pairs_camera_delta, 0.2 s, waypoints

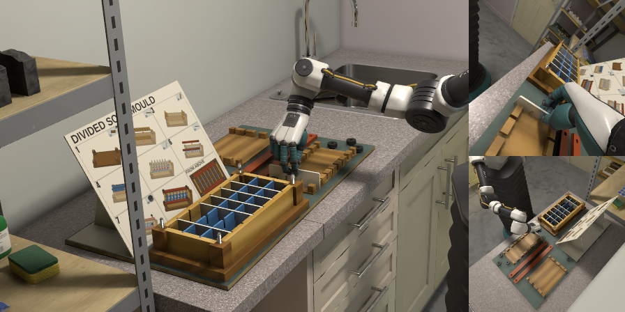R 146 32 1831, 4 93 36, -51 33 -79, 0, tips 15 39 125, 24 54 125, 6 55 125, -10 40 66, -22 39 59. Base. Camera 815, -6 -92 -39

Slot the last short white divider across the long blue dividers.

position x=-1 y=-12 z=-6 rotation rx=-0.4 ry=+0.0 rz=+0.2 grip=-1 thumb thumb_x=+2 thumb_y=+19 thumb_z=-7 index index_x=-2 index_y=-9 index_z=-3 middle middle_x=+0 middle_y=-8 middle_z=-4 ring ring_x=+0 ring_y=+0 ring_z=-3 little little_x=+1 little_y=+0 little_z=-2 | base forward=+0 left=+0 turn_left=+0.0
